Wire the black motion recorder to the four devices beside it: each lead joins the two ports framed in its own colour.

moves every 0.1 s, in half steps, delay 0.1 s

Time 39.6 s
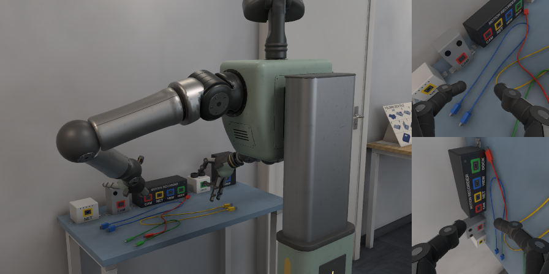C511 R494616666426551544531583454036t500472645i523602629m500526647r477602629e623572663 L430616616489557581592537486036t500527645i523399631m500474647r477398630e424541489

R529496516441538532500
R533496521435544535500
R533496521433546537500
R533496521431546537500
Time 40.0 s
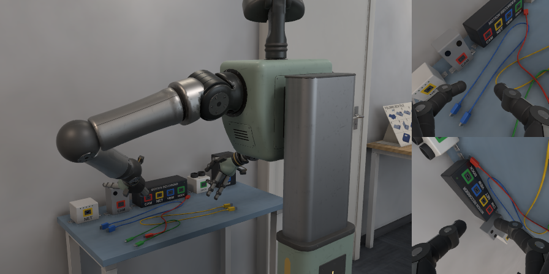C511 R500615670426552542495558419036t500472645i523602629m500526647r477602629e631569660 L430615616489557581592537486036t500527645i523399631m500474647r477398630e424541489

R533498521431546537500
R533498521431548537500
R532496523429548537500e528472498
R533496521429548537500e528468502
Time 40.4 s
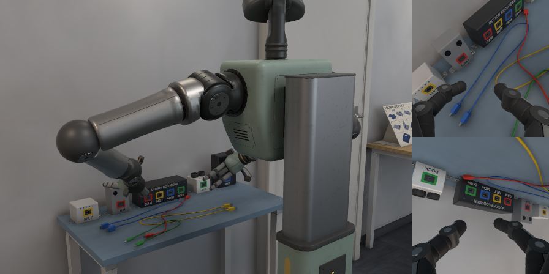C511 R507615675426553541455505411036t500472645i523602629m500526647r477602629e639564659 L430616616489557581592537486036t500527645i523399631m500474647r477398630e424541489

R533498521429548537500
R533498521429548535500
R532496523429550535500
R533496521429550535500
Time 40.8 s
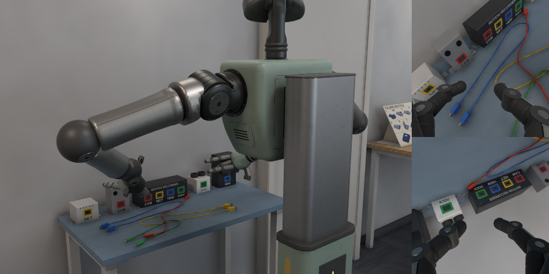C511 R513614680426554539434449444036t500472645i523602629m500526647r477602629e645558659 L430616616489557581592537486036t500527645i523399631m500474647r477398630e424541489

R533496521431548535500
R533496521429550535500
R533498521429550533500
R532498523431550533500
